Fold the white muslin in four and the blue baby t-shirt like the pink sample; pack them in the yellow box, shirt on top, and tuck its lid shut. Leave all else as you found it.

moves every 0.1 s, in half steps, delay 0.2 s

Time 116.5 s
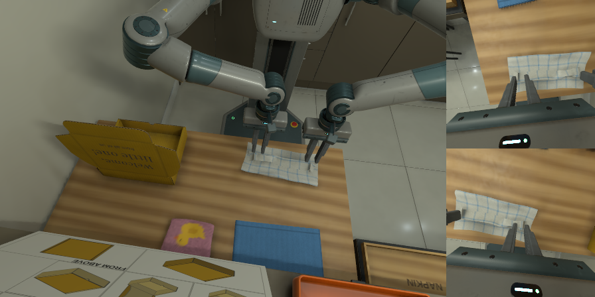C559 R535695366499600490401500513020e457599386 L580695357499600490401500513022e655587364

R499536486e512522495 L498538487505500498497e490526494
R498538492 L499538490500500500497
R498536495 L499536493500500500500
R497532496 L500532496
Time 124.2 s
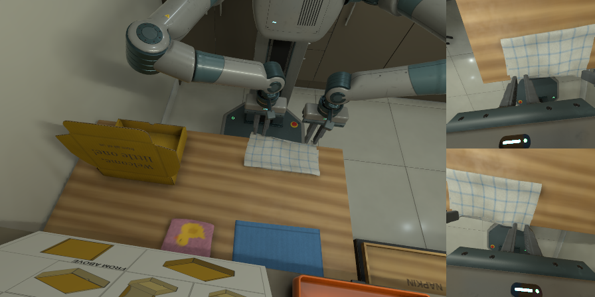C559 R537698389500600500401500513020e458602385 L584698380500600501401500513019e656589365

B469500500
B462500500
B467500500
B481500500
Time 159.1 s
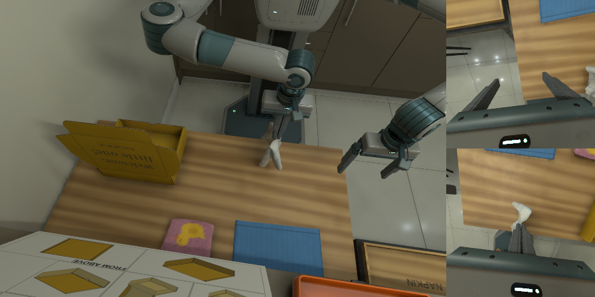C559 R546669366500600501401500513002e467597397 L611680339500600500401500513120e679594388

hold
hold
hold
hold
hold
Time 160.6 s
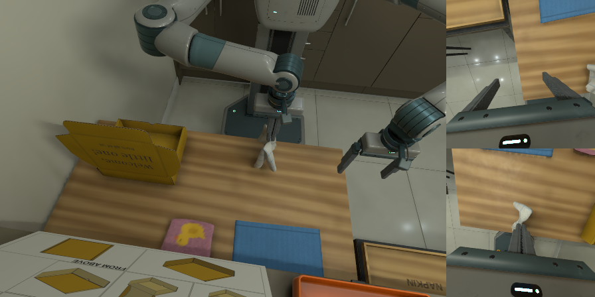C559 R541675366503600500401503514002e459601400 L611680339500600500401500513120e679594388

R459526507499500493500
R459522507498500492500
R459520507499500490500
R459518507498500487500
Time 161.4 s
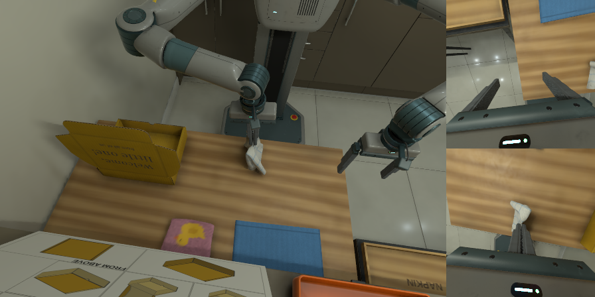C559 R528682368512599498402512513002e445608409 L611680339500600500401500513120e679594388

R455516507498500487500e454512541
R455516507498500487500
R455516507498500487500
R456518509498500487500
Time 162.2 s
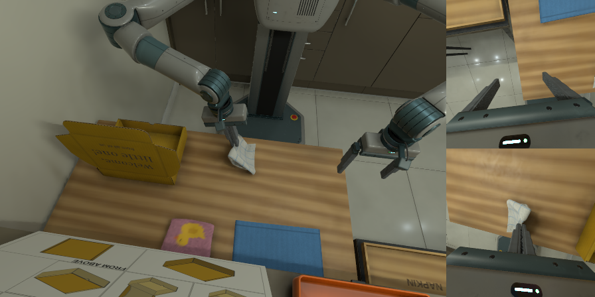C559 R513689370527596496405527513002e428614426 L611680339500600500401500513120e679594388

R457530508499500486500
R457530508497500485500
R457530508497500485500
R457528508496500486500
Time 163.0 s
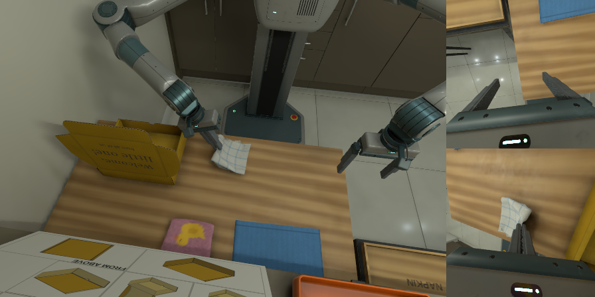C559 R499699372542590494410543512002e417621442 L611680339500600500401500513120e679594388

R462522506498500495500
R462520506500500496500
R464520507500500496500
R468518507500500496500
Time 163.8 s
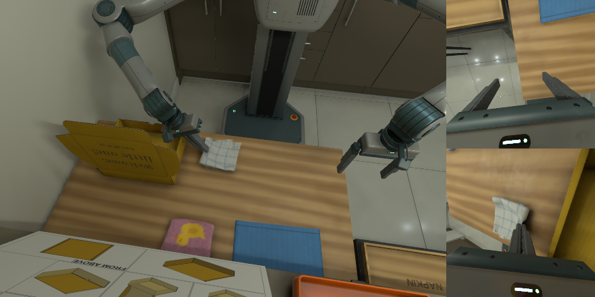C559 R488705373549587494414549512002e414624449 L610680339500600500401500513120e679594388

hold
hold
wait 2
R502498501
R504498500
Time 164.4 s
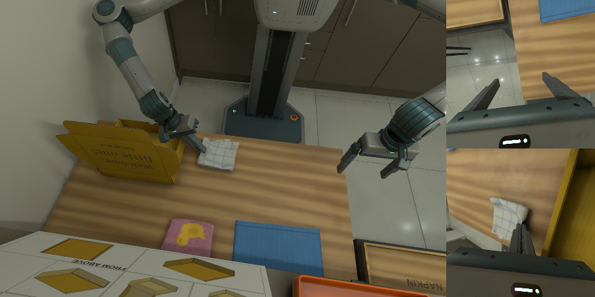C559 R486707374550587493414550511002e413624451 L610680339500600500401500513120e679594388

hold
hold
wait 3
R501496503500500500510
R499496502500500500512
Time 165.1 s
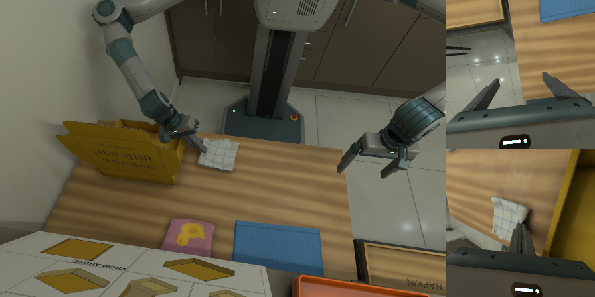C559 R486707373550587493414550511002e414624450 L610680339500600500401500513120e679594388

R499494502
R496492503
R494486503501500503500
R488480505502500505505
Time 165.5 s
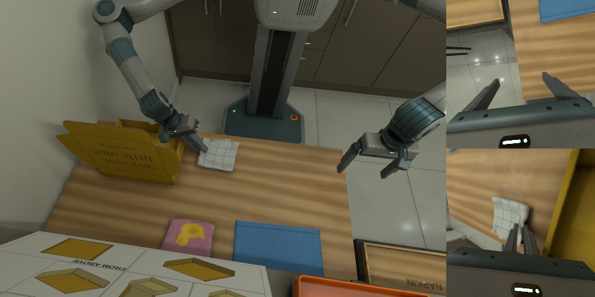C559 R486706373550587493414550512014e413624450 L610680339500600500401500513120e679594388

R482470504501500507500e496478500
R476462505501500507503e493470501
R477456503501500507500e495474502
R484454505502500508507e497476498
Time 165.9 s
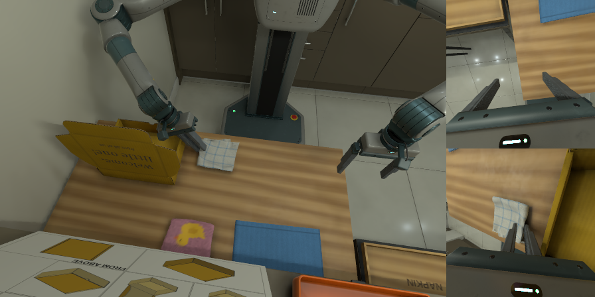C559 R483702374547588493413547512022e412621451 L610680339500600500401500513120e679594388

R496452500500500512500
R505452498500500516507
R518450492500502521500
R530448487499502522507
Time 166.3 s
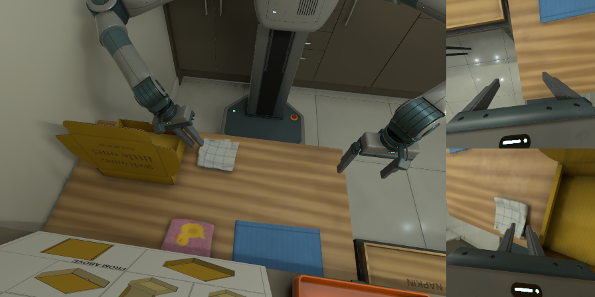C559 R481695374542591494410542512036e412617451 L610680339500600500401500513120e678594388

R540450481499502522500
R547452478499500522507
R552462477499500522500
R555472476497500521510
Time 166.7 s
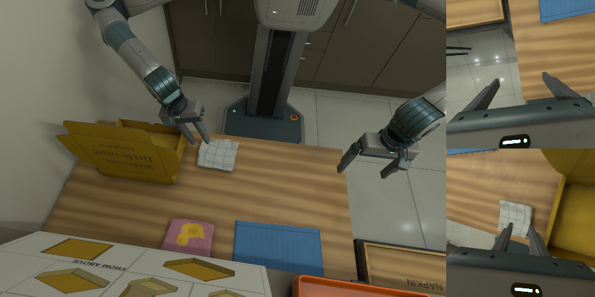C559 R487687371530595493406531513050e415613443 L611680339500600500401500513120e678594388

R559484473496500519500
R563492469496500516510e553488426
R573498463495502513500
R582502457496502511510
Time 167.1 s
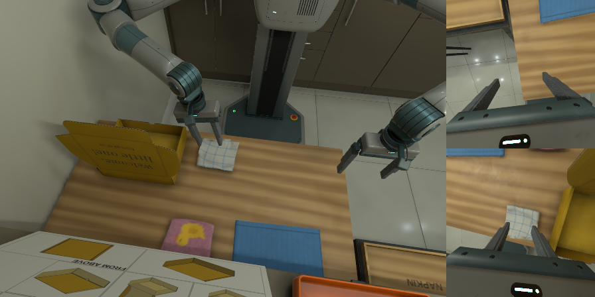C559 R496684366519598492403520512070e422610432 L611680339500600500401500513120e678594388

R592504451494502510500
R598506448494500510510
R601506447494500510500
R602506445494500510510
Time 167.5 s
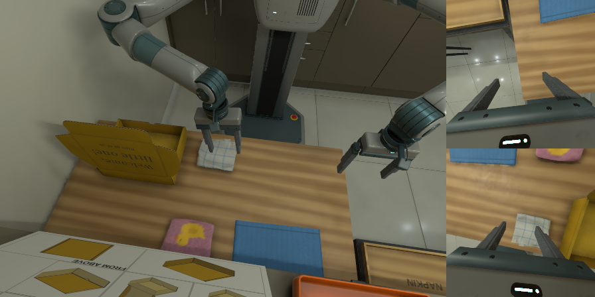C559 R510685358513599489402514513090e435610418 L611680339500600500401500513120e679594388

R601506447494502510500
R598506448493502512510
R591506453493502512500
R582504457494500510510
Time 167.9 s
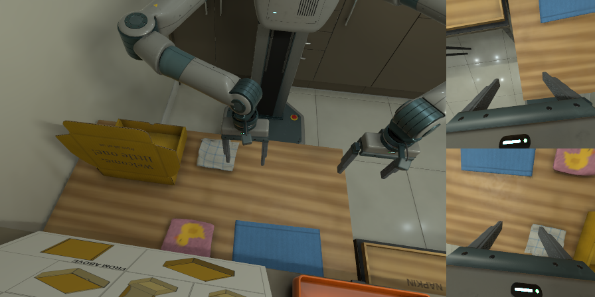C559 R526686349506599487401508513110e451610405 L611680339500600500401500513120e679594388

R566504464494500510500
R551502471494500510500
R532500484
hold
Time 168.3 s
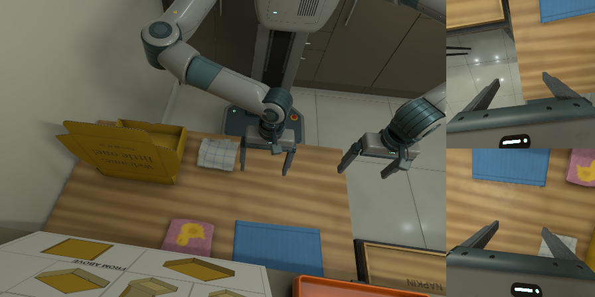C559 R538687342500599484401502513120e466610398 L611680339500600500401500513120e679594388

hold
R499498502
hold
hold
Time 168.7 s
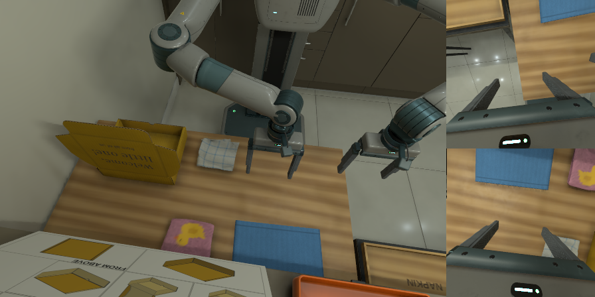C559 R541687341498599483401500513120e469610396 L611680339500600500401500513120e679594388

hold
hold
R496500503
hold
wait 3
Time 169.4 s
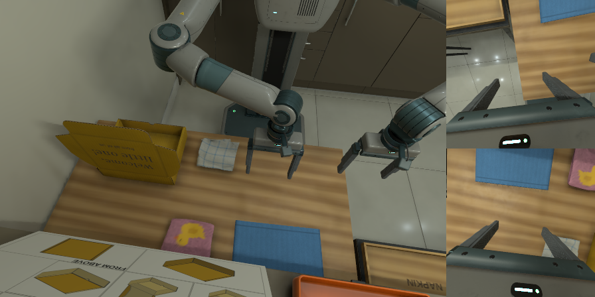C559 R540687341498599483401501513120e469610396 L611680339500600500401500513120e679594388

B503500500
B513500500
B525500500
B533500500
B535500500
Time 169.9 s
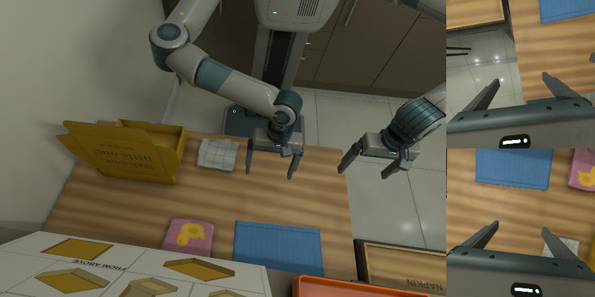C559 R540687339498598482401501513120e468610392 L611679337500600499401500513120e678594383

B531500500
B521500500
hold
hold
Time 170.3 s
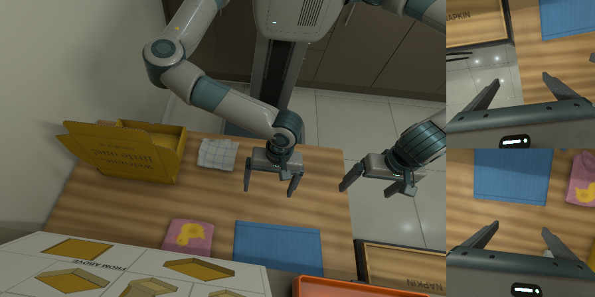C559 R538688324498599484401501513120e467610379 L609681322500600500401500513120e677594371

hold
hold
hold
hold
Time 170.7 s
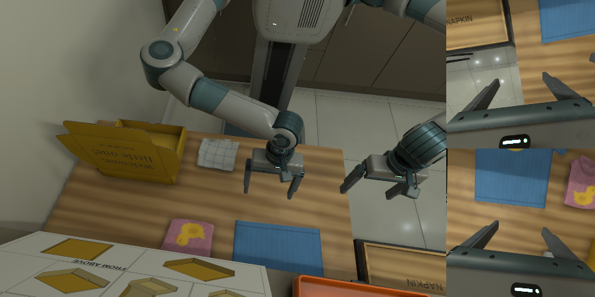C559 R538687325498598482401501513120e467610379 L609679323500600499401500513120e677594371

hold
hold
hold
hold
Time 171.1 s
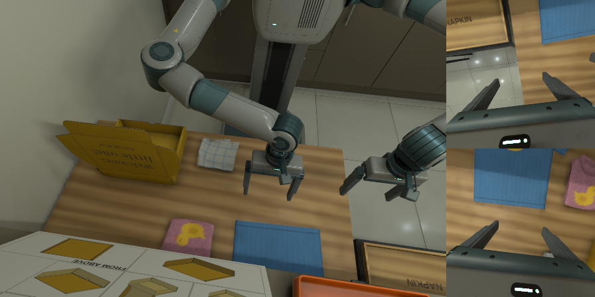C559 R538688324498599483401501513120e467610379 L609680322500600500401500513120e676594370

hold
R504506489
R510512474500498500500
R517518457
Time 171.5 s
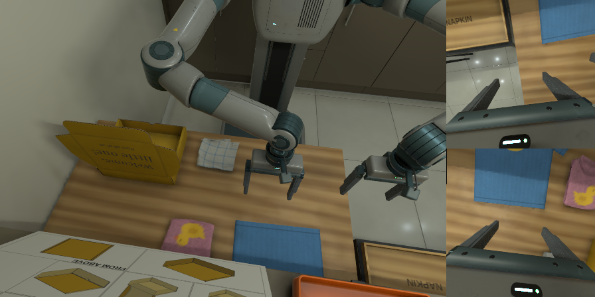C559 R538688324498599483401501513120e467610379 L609680322500600500401500513120e676594370

R523524447
R524528440499498502500
R526530437
R524532438497496501500
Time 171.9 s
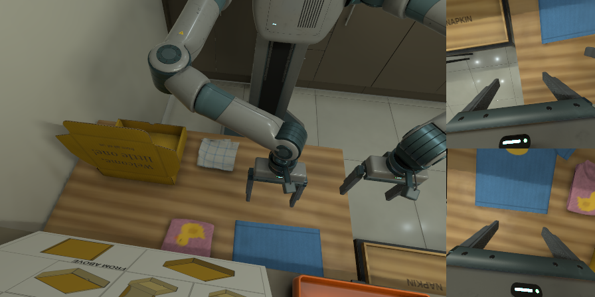C559 R541691316498599484401500512120e475613377 L609680322500600500401500513120e676594370

R523532439
R518532448
R515532458499498502500
R510532469
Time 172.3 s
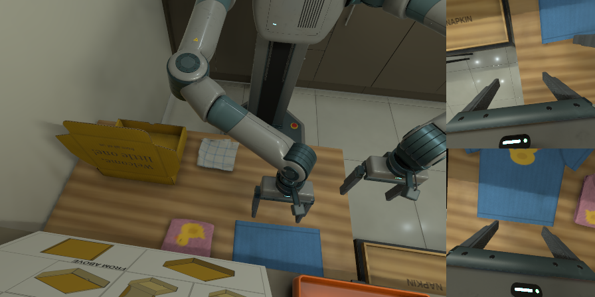C559 R545696307498599483401500511120e483615375 L609680322500600500401500513120e676594370

R506532478
R503532483
R502532488
R500528491
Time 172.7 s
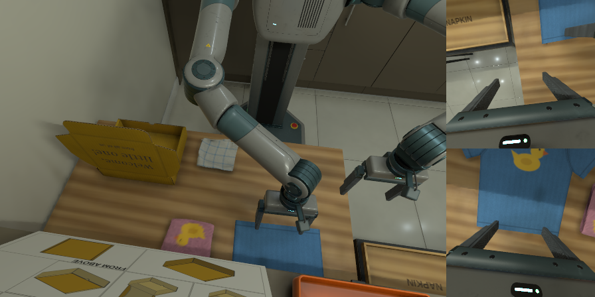C559 R547702300497599484401499510120e492619374 L609680322500600500401500513120e676594370

R499522493498500499500
R499512497
R500506500
hold
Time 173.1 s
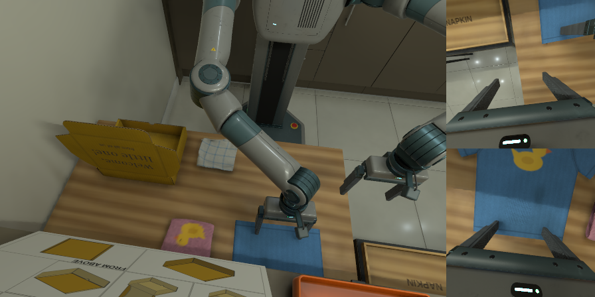C559 R547707298498599483401499510120e495622374 L609680322500600500401500513120e676594370

hold
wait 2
R498502503
R499506502
R497508501
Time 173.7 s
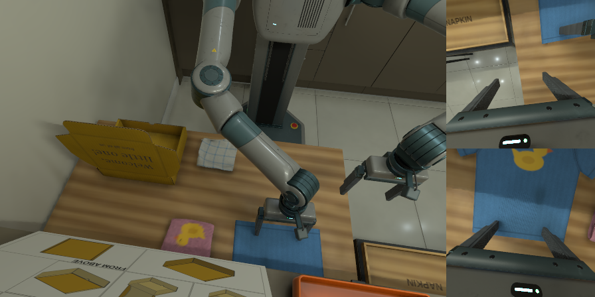C559 R547708298498599483400499510120e495622374 L609680322500600500401500513120e676594370

R499506502
hold
hold
hold
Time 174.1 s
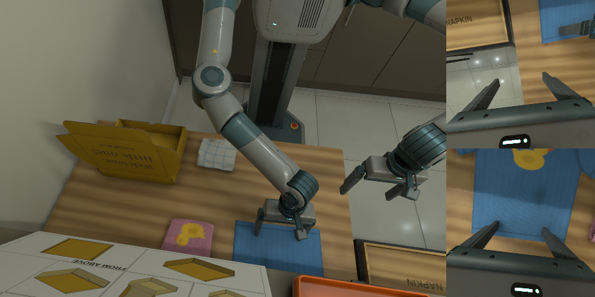C559 R548709298498599483400500510120e496623374 L609680322500600500401500513120e676594370

R498502503
R501502510
R504502518
R509502525
R510504531
R514506536
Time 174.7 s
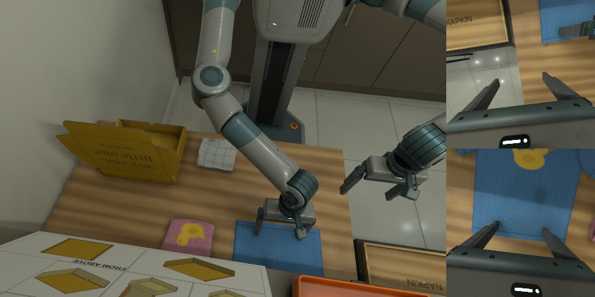C559 R548709299498598483401500510120e494623374 L609680322500600500401500513120e676594370

R514506540
R515508543
R513508546
R512510548
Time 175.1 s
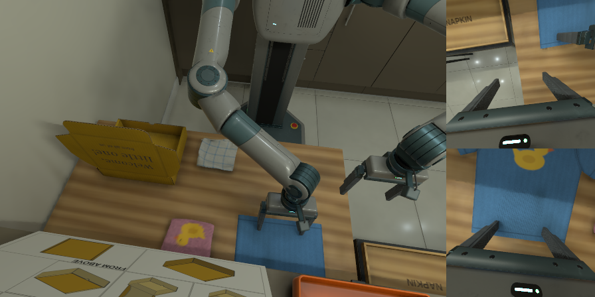C559 R550709304498598482401500510120e492623374 L609680322500600500401500513120e676594370

R511510550
R507510552
R506512554
R506512559
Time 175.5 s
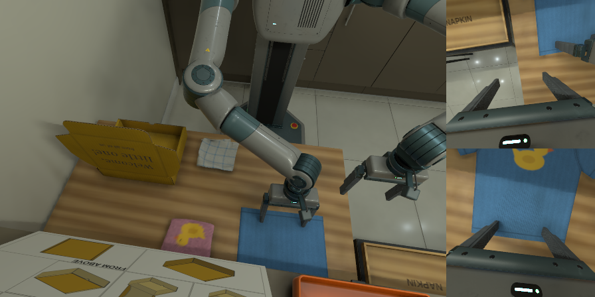C559 R553709311498598482401500510120e488623375 L609680322500600500401500513120e676594370

R508512564
R506514570
R506514575
R507516577
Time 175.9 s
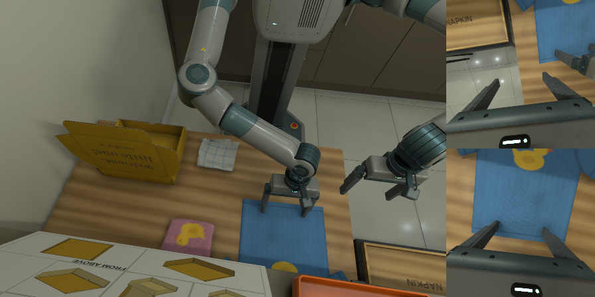C559 R554709319498598482401500510120e485623376 L609680322500600500401500513120e676594370

R508516583
R508516583
R507518585
R508518587
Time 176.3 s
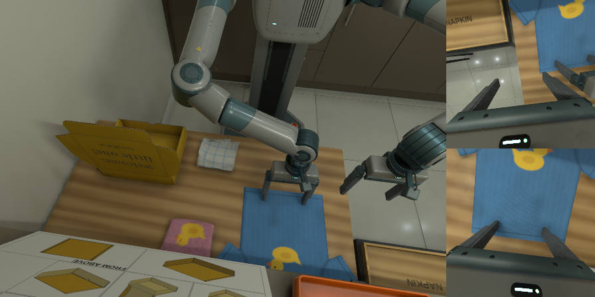C559 R556709330498598481401500510120e481623376 L609680322500600500401500513120e676594370

R508518587
R508518587
R506518586
R507520585
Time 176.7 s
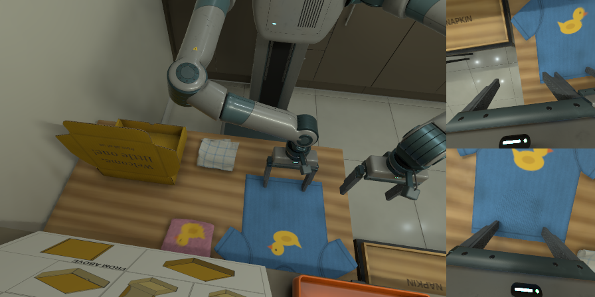C559 R557709341498598481400500510120e479623377 L609680322500600500401500513120e676594370

R506518584
R505518581
R505518576
R505518572
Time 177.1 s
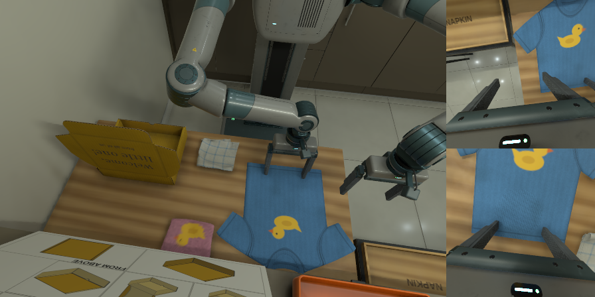C559 R559709353498598481401500510120e478625377 L609680322500600500401500513120e676594370

R506516567
R504516562
R503516557
R502514549
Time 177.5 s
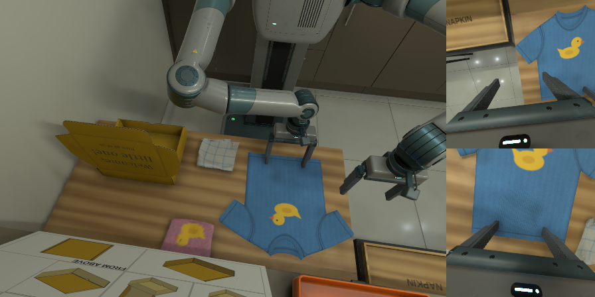C559 R561709364498598481401500510120e479626378 L609680322500600500401500513120e676594370

R502514542
R498514531
hold
hold
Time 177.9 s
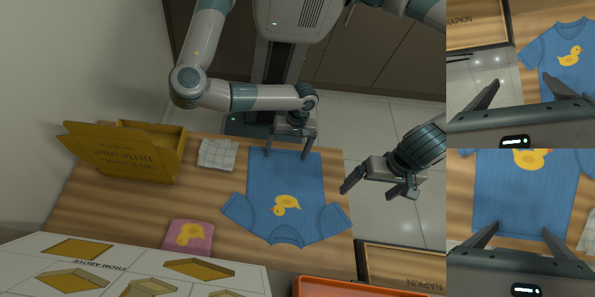C559 R561709370498598482400500510120e480627378 L609680322500600500401500513120e676594370

hold
hold
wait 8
R498504508503500502497 L489506496500500500490
R498494508504500500495 L478512490500500500480
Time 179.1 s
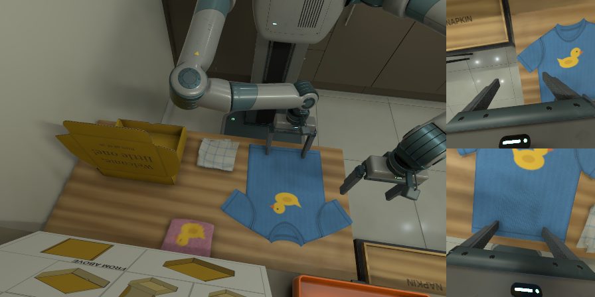C559 R562709372498598482400500510120e480628378 L609680322500600500401500513120e676594370

R499480506506500501500 L466522483500498500500
R500470504 L459526479500498500490
R503466504506500501500 L455530477
R506470506504500500485 L452532475500498500491
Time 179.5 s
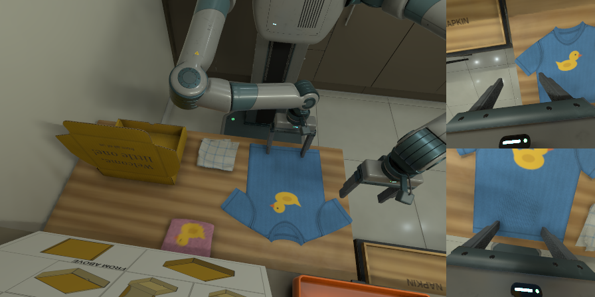C559 R562707372498599485401499510115e480626377 L604683319500600500401500512090e672596368

R510480506507500499500 L448532471
R518490505507500499486 L442534468498498499491
R528496507510500499500 L436532464
R540498506510500499486 L429534460498500499491
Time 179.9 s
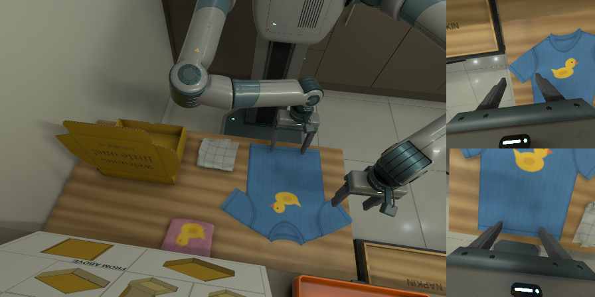C559 R563703373498599488401499510086e481624377 L597688314500600501401500511072e662600364

R550500510510500499500 L428534457
R554500510510500499486 L426534456497500501490
R554500510510500499500 L431534459497498501500
R551498508508500498486 L437534465497498501491
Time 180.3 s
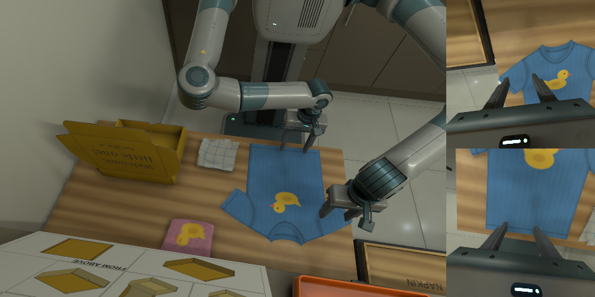C559 R571703374498600494400499510058e488625375 L585694307501600501401500511053e648605359

R543498506508500498500 L449532472
R534500505508500498500 L461530480
R521506503 L474528485
R512510502 L483530493
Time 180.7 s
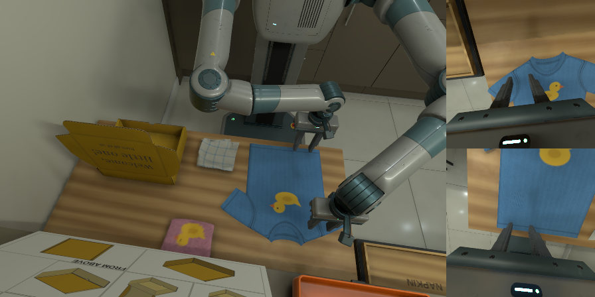C559 R578703375499600499400499510044e495626375 L576700302500600500400500510044e636610358

R507518504 L490530497
R503522502 L494526499
R503524502 L496522500
R502520501 L497518501
